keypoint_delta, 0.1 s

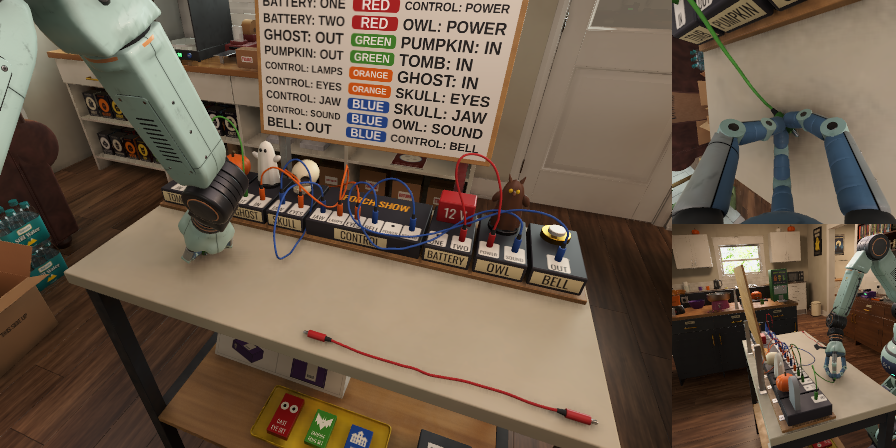R -268 474 613, -37 79 49, 46 61 -64, 2, tips 0 -6 141, 10 2 143, -10 1 143. Base. Camera 491, 0 56 83, 100 0 0

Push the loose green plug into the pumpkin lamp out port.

R500501500502503497498497503t500504498i485496491m516495491
